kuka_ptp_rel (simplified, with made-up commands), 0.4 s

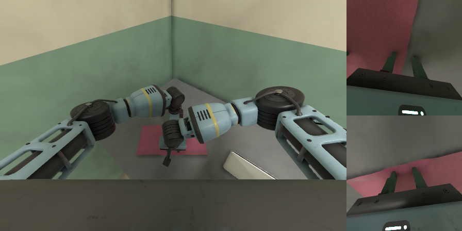R joints 100 10 -112 104 68 -72 102, 377 2 14, 11 0 -99, 3 100 0, 42. L joints 90 2 -91 59 76 -80 -34, 531 -6 13, -4 0 -100, 100 -4 -4, 42. Torso joints 462. Base. Head 0 52. Camera 153 0 572, 62 0 -78, 0 -100 0

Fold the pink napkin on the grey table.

R: PTP_REL {A1 -0.19, A2 -0.10, A3 -0.10, A4 -0.12, A5 -0.33, A6 0.10, A7 0.13}
R: GRIP(32.1)
L: PTP_REL {A1 -0.11, A2 0.64, A3 -0.03, A4 1.79, A5 -0.12, A6 -0.39, A7 1.15}
L: GRIP(30.6)
